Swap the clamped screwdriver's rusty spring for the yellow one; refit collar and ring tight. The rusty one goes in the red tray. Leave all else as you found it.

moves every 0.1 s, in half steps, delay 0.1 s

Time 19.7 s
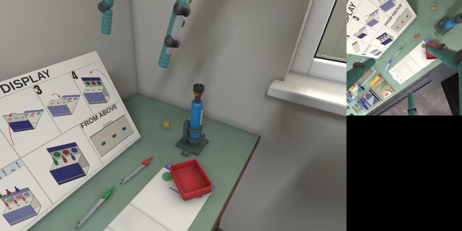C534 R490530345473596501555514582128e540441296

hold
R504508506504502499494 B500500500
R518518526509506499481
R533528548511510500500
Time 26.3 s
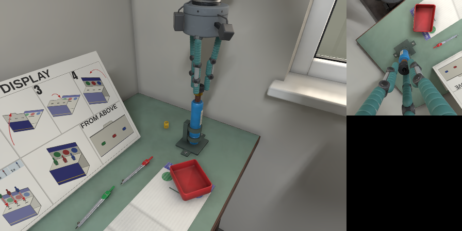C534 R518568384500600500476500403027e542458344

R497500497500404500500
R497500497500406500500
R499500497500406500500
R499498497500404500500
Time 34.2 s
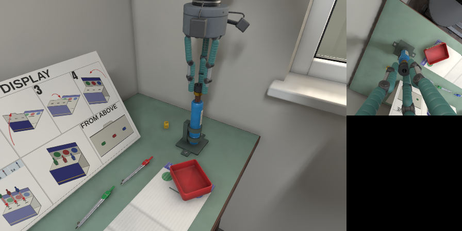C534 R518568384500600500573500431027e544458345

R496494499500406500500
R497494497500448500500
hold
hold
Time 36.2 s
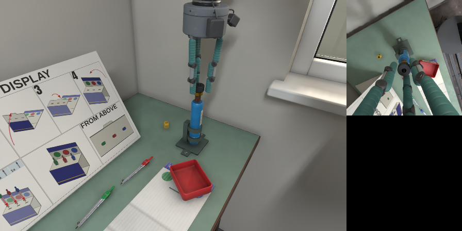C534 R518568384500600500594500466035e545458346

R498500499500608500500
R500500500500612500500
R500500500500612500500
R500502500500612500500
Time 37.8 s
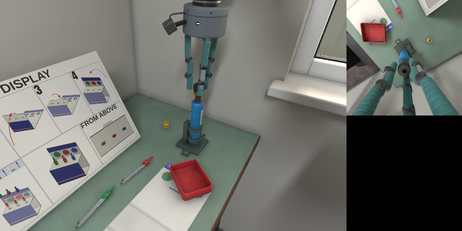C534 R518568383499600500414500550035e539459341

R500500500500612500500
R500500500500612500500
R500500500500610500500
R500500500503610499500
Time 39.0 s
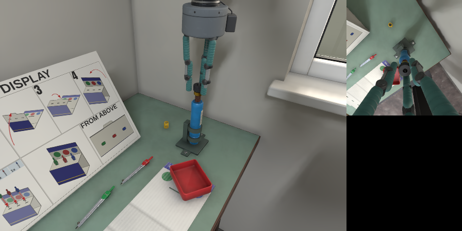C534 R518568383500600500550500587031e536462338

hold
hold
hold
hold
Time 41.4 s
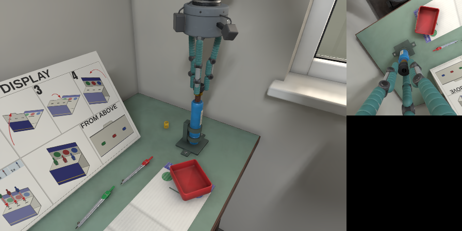C534 R518568384500600500478500402027e542458344

R498498499500388500500
R498498499500388500500
R498498499500388500500
R498496499500388500500
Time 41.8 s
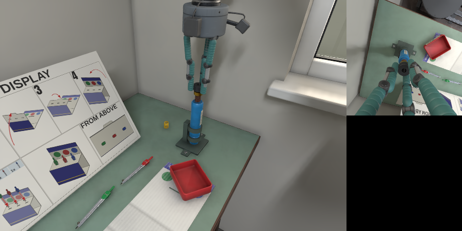C534 R518568383500600500566499425027e544458345

R498494499500390500500
R498494499500410500500
R498494499500452500500
hold
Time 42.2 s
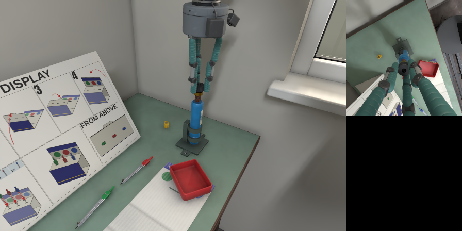C534 R518568383500600500597500476027e545458346

hold
R501500498500500500500
hold
hold
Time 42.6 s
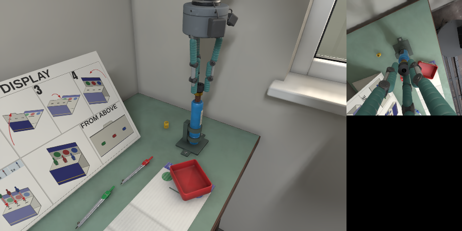C534 R518568383500600500598500479027e545458346

hold
R500500500500500500500
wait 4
R500500500500500500510
R500500500500500500508
hold
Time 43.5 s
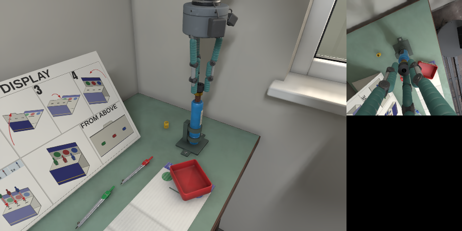C534 R518568383500600500598500479028e545458346

hold
R500498500500528500500
R498496499500572500500
R498496499500602500500
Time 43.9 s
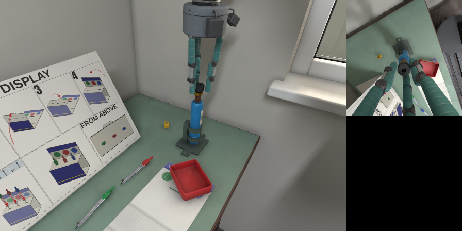C534 R518568383500600500593500464035e545458346

R500500500500610500500
R500502500500612500500
R500502500500610500500
R500502500500610500500
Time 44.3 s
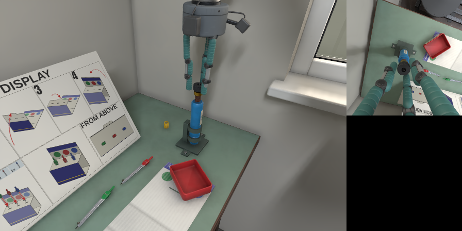C534 R518568383500600500537500407035e544458345

R500502500500612500500
R500500500500612500500
R500500500500610500500
R500500500500610500500
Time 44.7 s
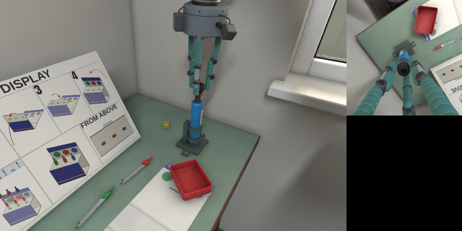C534 R518568383500600499448499415035e542458344

R500500500500612500500
R498500499500610500500
R500500500500610500500
R500500500500610500500
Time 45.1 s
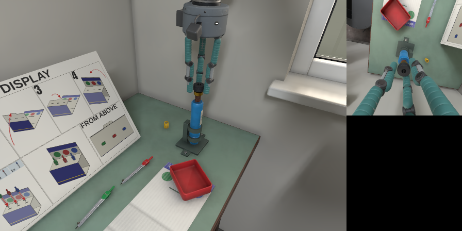C534 R518568383499600499404499472035e540458343

R499500502501610498500
R499500502501612498500
R500500500500612500500
R500500500500610500500
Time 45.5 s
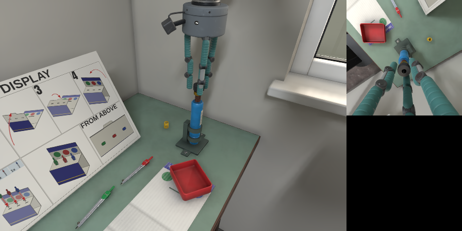C534 R518568383500600500415500552035e539459341

R500500500500610500500
R500500500502612501500
R500500500502612501500
R500498500500610500500
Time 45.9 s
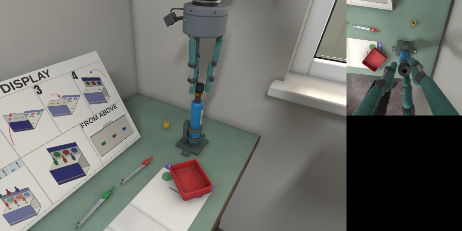C534 R518568383499600500482500598035e538460340

R500500500498610499500
R500500500501586498500
R500500500501542498500
hold
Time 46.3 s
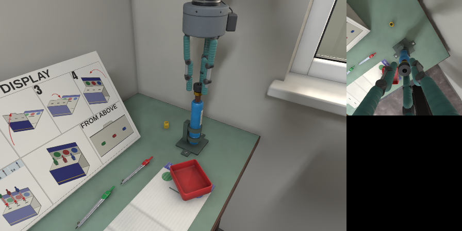C534 R518568383500600500549500587035e536462338

hold
R500500500500498500483
hold
hold
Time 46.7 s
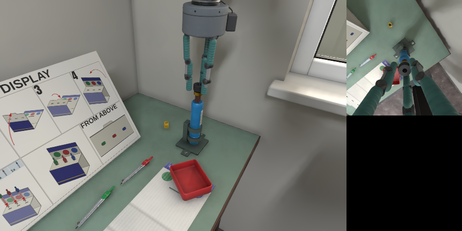C534 R518568383500600500550500587032e536462338

hold
hold
hold
R500500500
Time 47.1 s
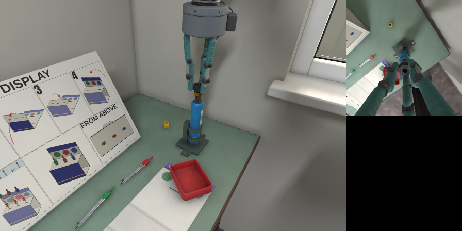C534 R518568383500600500550500587027e536462338

hold
R500500500500476500500
R500500500500432500500
R500500500500400500500
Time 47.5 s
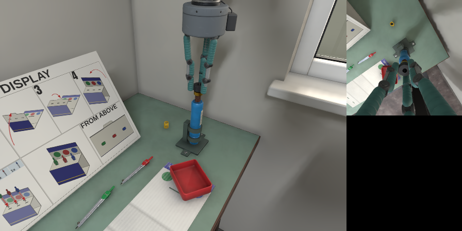C534 R518568383500600500537500593027e536462338

R500500500500390500500
R500500500500388500500
R500500500500388500500
R497500501500388500500
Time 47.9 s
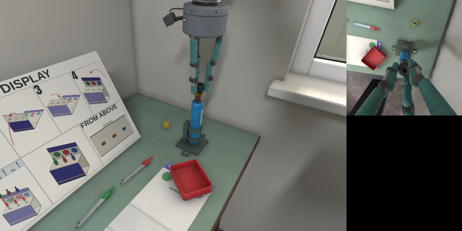C534 R518568383500600500448500585027e538460340

R497500501500390500500
R497500501500388500500
R497500501500388500500
R497500501500388500500
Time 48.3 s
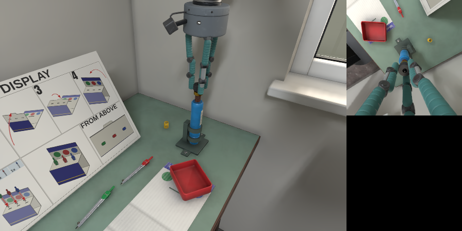C534 R518568383500600500404500529027e539459341

R497500501500388500500
R496500501500388500500
R496500501500388500500
R496500501500388500500
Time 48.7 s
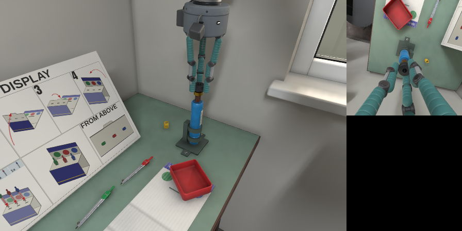C534 R518568383500600500414499449027e541458343

R496500501500388500500
R496500499500388500500
R496500499500388500500
R496500499500390500500
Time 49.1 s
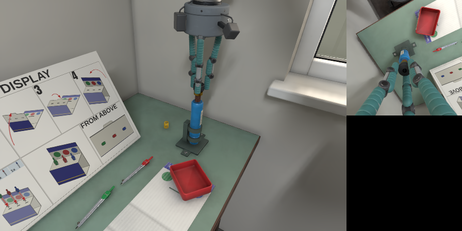C534 R518568384500600499481499402027e542458344

R496500499500390500500
R497500497500388500500
R497498497500388500500
R497498497500388500500
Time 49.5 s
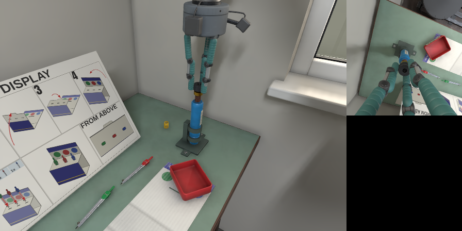C534 R518568384500600500560500420027e544458345

R497496497500388500500
R497496497500414500500
R497496497500458500500
hold
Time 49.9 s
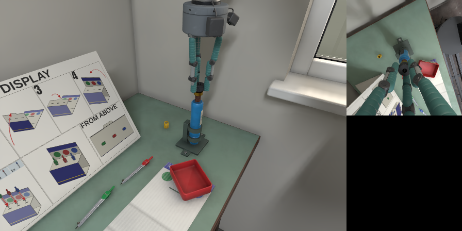C534 R518568384500600500597500477027e545458346

hold
R501500498500500500500
hold
hold
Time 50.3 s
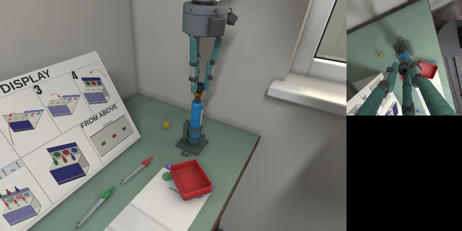C534 R518568384500600500598500479027e545458346

hold
R500500500500500500500
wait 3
R500500500500500500510
R500500500500500500508
hold
hold
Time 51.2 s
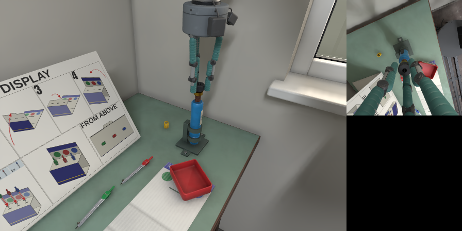C534 R518568384500600500598500479034e545458346

hold
R500498500500532500500
R499498497500576500500
R497498497500602500500
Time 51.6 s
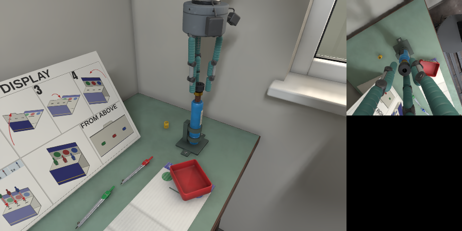C534 R518567384500600500589500454035e545458346

R499500497500610500500
R500502500500612500500
R502502501500612500500
R500502500500612500500
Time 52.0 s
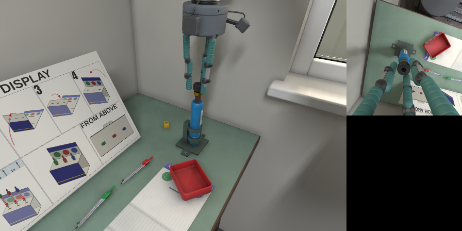C534 R518568383500600500535500406035e544458345

R500500500500610500500
R500500500500610500500
R500500500500610500500
R500500500500612500500
